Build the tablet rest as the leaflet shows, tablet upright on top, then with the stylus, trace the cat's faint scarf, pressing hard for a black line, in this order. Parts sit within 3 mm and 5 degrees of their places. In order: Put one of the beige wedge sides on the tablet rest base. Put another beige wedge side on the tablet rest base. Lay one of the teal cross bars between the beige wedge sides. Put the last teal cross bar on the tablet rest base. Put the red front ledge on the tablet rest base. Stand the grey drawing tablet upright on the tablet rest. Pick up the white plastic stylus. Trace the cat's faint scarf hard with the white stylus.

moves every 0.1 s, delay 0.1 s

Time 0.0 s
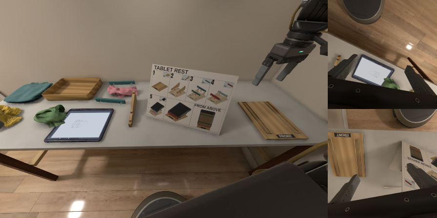C545 R598557348500600500404500471110e617483288 L398547282500600500404500471110e376479221

hold
R500498500 L500498500
R500492500e500493500 L500493500e500493500
R500485500e500484500 L500485500e500485500
R500477500e500478500 L500477499e500478500
R500472499e498475499 L500472499e503475499
R500472500e497475499 L500473500e503475499
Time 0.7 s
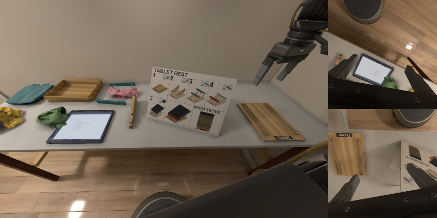C545 R598556348500600500404500471110e616483288 L398547282500600500404500471110e376479221

R500475500e498476499 L500476500e502476500
R500479500e500478500 L500478500e500478500
R500480500e501479500 L500479500e500479500
R500479500e501479500 L500478500e500478500
R500478500e500478500 L500478500e500478500
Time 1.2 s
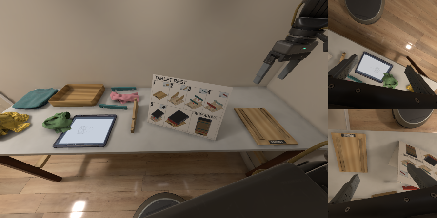C545 R598555348500600500404500471110e616482287 L398545282500600500404500471110e377478221

R500478500e500478500 L500478500e500478500
R500478500e500478500 L500479500e499478500
R500479500e501479500 L500480500e498479501
R500483500e503480501 L500483500e496480501
R500490500e504487501 L500489500e496486501
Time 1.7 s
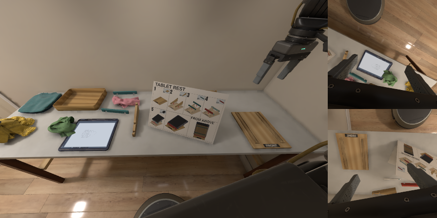C545 R598555348500600500404500471110e616482287 L398546282500600500404500471110e377478221

hold
hold
hold
hold
hold
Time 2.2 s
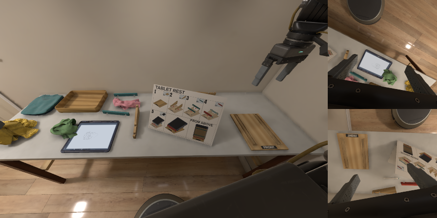C545 R598557348500600500404500471110e617483288 L398547282500600500404500471110e376479221

hold
L499500500
L497500500501501499500
L495500501503503498500
L492500501504504496500e492507488
R499499499 L490500501505505495500e490508484
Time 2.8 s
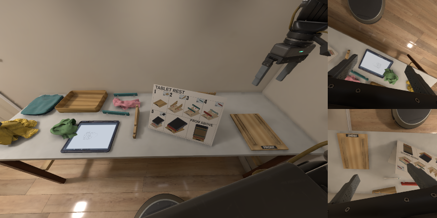C545 R598557348500600500404500471110e616483288 L397547282502600502404502474110e375480220

L488501502507507494500e487512481
L486501503509509493500e484516478
L483503504511510493500e481521475
L481503505513511492500e480525474
L480505506515513492500e478530473
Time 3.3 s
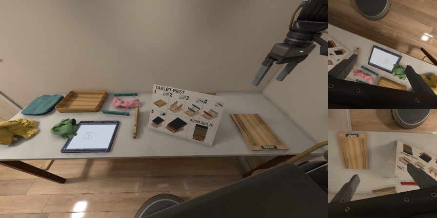C545 R597557348500600500404500471110e616483288 L390548283514598516402516488110e368487210

L480507508518515492500e477535472
L481509510520516492500e475541473
L481511512522517492500e475547476
L482512515524517493500e475552480
L485514519526518494500e476556484
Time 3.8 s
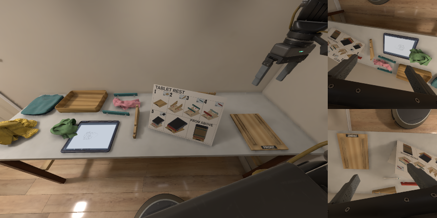C545 R598557348500600500404500471110e617483288 L380552288535585539407528523110e357505198

L489515524529518496500e477561490
L494517528531518497500e479565497
L500517533533518498500e481568506
L507517539534518499500
L514515544535516501500
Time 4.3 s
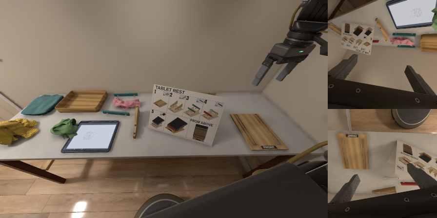C545 R598557348500600500404500471110e617483288 L377561302556555562422510562110e346536194

L523513549536515502500e491565534
L531511553536514503500e496561543
L540511556534514504500e500554554
L546517555529512505500e505547560
L553525554524512506500e511543565
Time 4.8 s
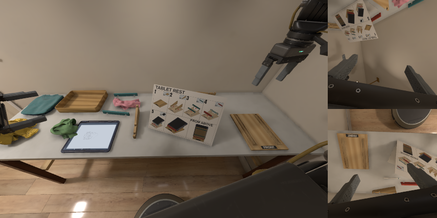C545 R598557348500600500404500471110e617483288 L391567327572519567441465573110e342567213

L560535552518512508500e516534570
L567547549512514510500e521525573
L574556543506516513500e526516575
L576563534502518517500e532509575
L577566524501520520500e536500573
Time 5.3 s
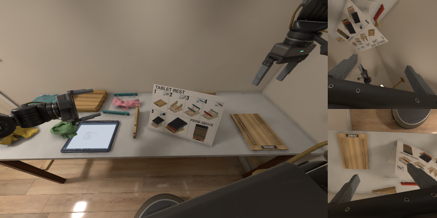C545 R598556348500600500404500471110e617483288 L423588351584517551468440573110e350583249

L573565514501521523500e539492569
L566563506502522525500e542486565
L557560501503523527500e545480561
L545554497505524527500e547477556
L534548496506524527500e548472550
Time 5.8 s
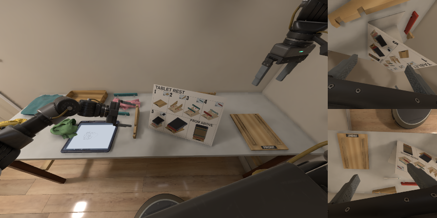C545 R597557348500600500404500471110e617483288 L456620357584551519523435572110e370579283

L522542496506523528500
L510535498506522528500
L501528500507521527500
L493521504507520526500
L487514507507519525500
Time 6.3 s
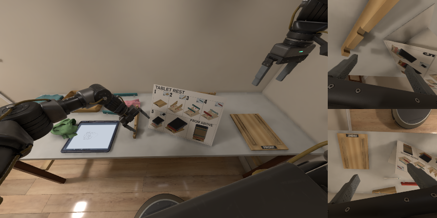C545 R597557348500600500404500471110e616483288 L464638356555583498575452546110e393565304

L484507510506517524500
L482501511506515522500
L482496511505513519500
L482493512505512517500
L484492511504510515500
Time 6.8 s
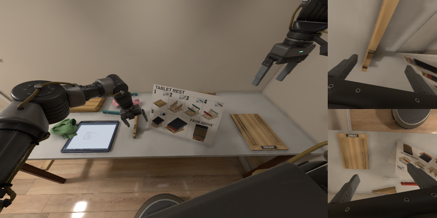C545 R597557348500600500404500471110e616483288 L455640361520598496596481519110e412553312

L487492510504508513500
L489492508503506511500
L492493507502504508500
L495495504501502505500
L498498501501501502500
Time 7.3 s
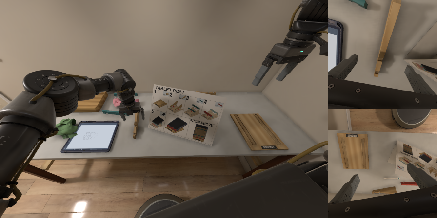C545 R597557348500600500404500471110e616483288 L450637366501600499600499507110e423546313

hold
hold
hold
hold
L500511500500500500467
L500522500500500500460
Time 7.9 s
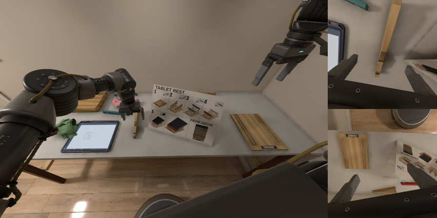C545 R597557348500600500404500471110e616483288 L449636366500600500600500506110e423546313

L500535500500500500460
L500538501500500500460
L500535500500500500461
L501525500
L500513500
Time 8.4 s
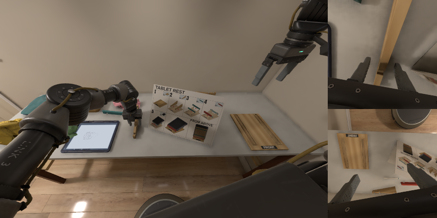C545 R597557348500600500404500471110e617483287 L450653366500600500600500506047e427557314

hold
hold
L500500499500500500460
L500500500500500500460
L500500500500500500470
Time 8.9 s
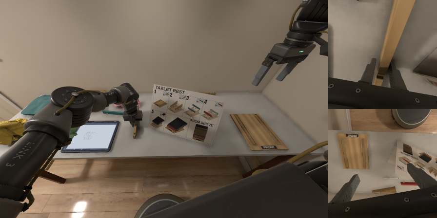C545 R597557348500600500404500471110e617483288 L450655366500600500600500506023e427559314

hold
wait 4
L500490500500499500500
L500478500500498500500
L499462500500491500500
L500452499500484500500
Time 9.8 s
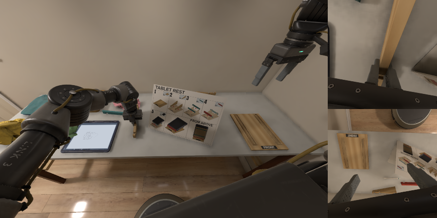C545 R597557348500600500404500471110e617483287 L450651366500600500600500507015e427557314

L500445499500477500500
L500443498500474500500e493460496
L500441498500471500500e496455494
L500441497499470500500e501453492
L500442496499470500500e503452489
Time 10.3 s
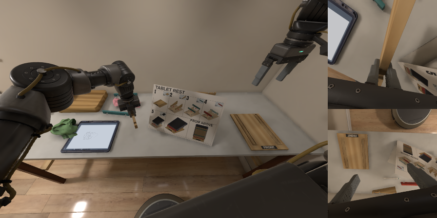C545 R598557348500600500404500471110e617483288 L450625365500600500590500544015e422539312

L500441496500470500500e504453488
L499442495500471500500e506455486
L499442496500471500500e508457484
L499446496500472500500e512461484
L500450496500474500500e513467486
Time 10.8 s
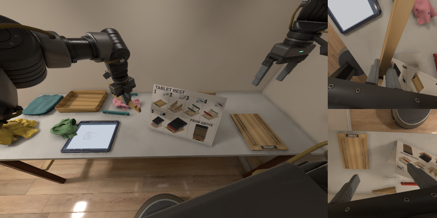C545 R597557348500600500404500471110e617483288 L449596363500600500556500583015e424516306

L501461496500480500500e512475488
L500471498500486500500e511481491
L500485499500493500500e507490495
Le504495498
hold
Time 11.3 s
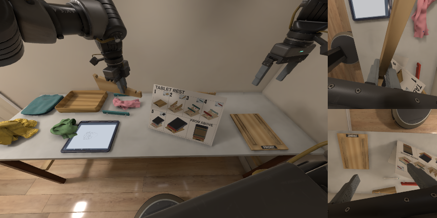C545 R597557348500600500404500471110e616483288 L449578362500600500528500596015e429504301

hold
hold
B500500498
B502500493
B504500484
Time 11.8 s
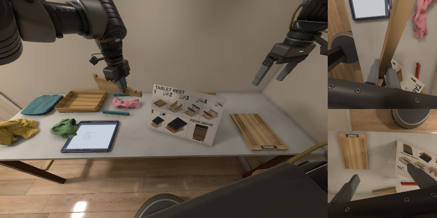C545 R598557348500600500404500471110e616483288 L450578362500600500528500596015e429504300

B507500475
R502501500 L501500501 B509500466
B511500459
B512499451
L501499499 B514499444
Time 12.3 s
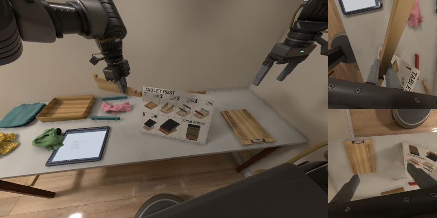C545 R598557348500600500404500471110e616483289 L450579362500600500528500596015e428504299

R501499499 B516499438
L501499500 B518499433
L501500501 B519499426
B520499422
R501500499 B521498418
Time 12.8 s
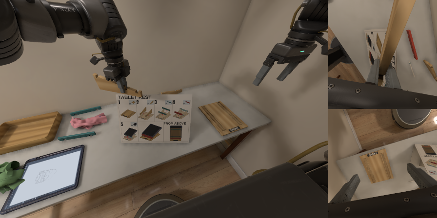C545 R598556348500600500404500471110e615483289 L450579362501600500528500596015e428504297

B522498416
B523498415
B523498415
B523498413
R500500499 B522498414
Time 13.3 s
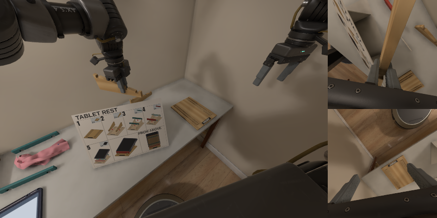C545 R598557348500600500404500471110e615483290 L450579362500600500528500596015e428504297

B522498417
B522498417
B520498422
B519498426
B518498431
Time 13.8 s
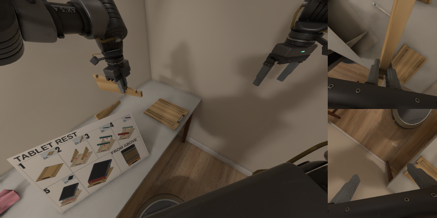C545 R598557348500600500404500471110e615483289 L450579362500600500528500596015e428504297

B517499436
R499500500 B515499443
B513499449
B512499455
L499499499 B509499464
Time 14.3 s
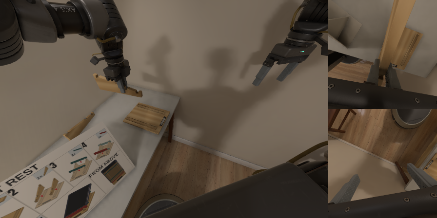C545 R598557348500600500404500471110e616483288 L450579362500600500528500596015e429504299

R499499500 L499499499 B507499473
B505499481
L498499499 B503499489
R498499500 L498500499
hold
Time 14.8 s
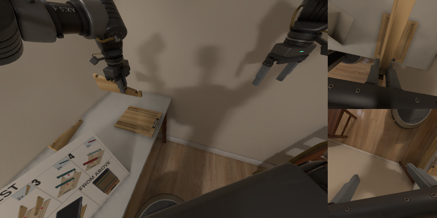C545 R598557348500600500404500471110e616483287 L450579362500600500528500596015e430504300

hold
hold
R501500500 L500499500
hold
hold
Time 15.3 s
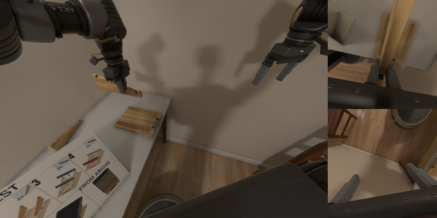C545 R598557348500600500404500471110e616483288 L449579362500600500528500596015e429504300

hold
L500511500 B500500500
L501524500
L501541500
L501551501
L501558500
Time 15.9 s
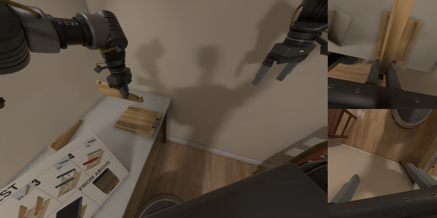C545 R598557348500600500404500471110e616483288 L450590362500600500528500596015e426508303

L502561500
L502561500
L502561500
L501561500e501538511
L501559500
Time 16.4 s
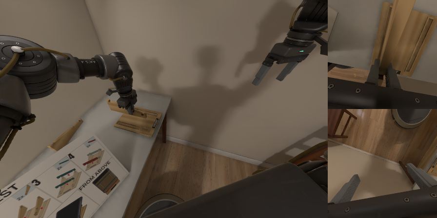C545 R598557348500600500404500471110e616483288 L451621362500600500528500596015e422527310

L500551500501501500500
L500542500
L500529500
L500519500
L500511499
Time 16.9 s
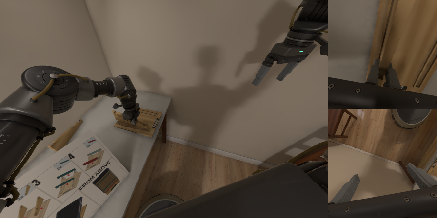C545 R598557348500600500404500471110e617483287 L451642363500600500529500596015e423543313

L500507500
L500504500
hold
hold
hold
L499500500498500501500
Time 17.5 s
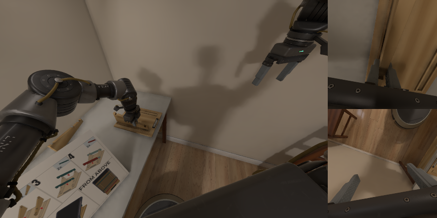C545 R598557348500600500404500471110e616483288 L451645363500600501529499596015e424546313

L499503499496500501500e511508501
L500505499494500502500e517514503
L501506499494500502500e520516502
L501506499494500502500e523516501
L500505500495500502500
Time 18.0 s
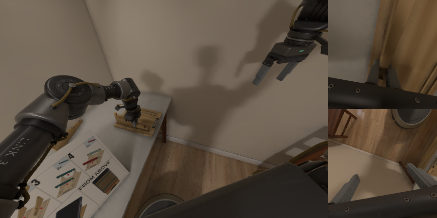C545 R598556348500600500404500471110e616483287 L451647362499600493529508595015e429551314

L500505499496500501500
L500503500498500501500
L499501501
L498500502
L497500503501500500500
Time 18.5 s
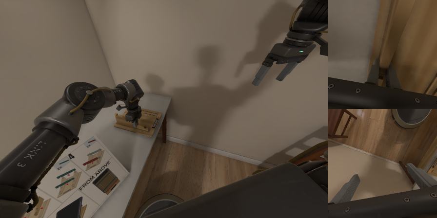C545 R598557348500600500404500471110e617483288 L451649363497599488528513595015e437556314

L498501502502500500500
L498502500504500499500
L498503499506500499500e472500500
L498502499508500498500
L499502500507500498500
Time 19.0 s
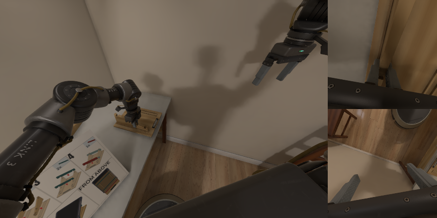C545 R598556348500600500404500471110e616482288 L450649363498600494529506596015e431554314

L499501501505500499500
L500503500
hold
hold
L500501500
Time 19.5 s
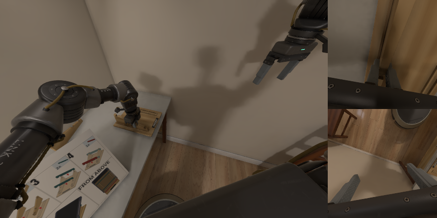C545 R598555348500600500404500471110e616483287 L450650363499600499529501596015e424554314

hold
hold
L500501500500499500525
hold
hold
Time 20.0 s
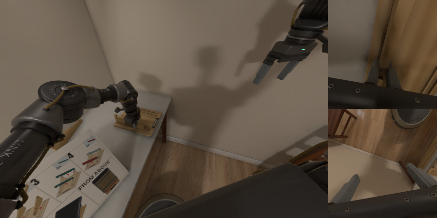C545 R598555348500600500404500471110e616483287 L450650363500600499528501596023e424554314

hold
L500498500
L500489500
L499477500
L494463498
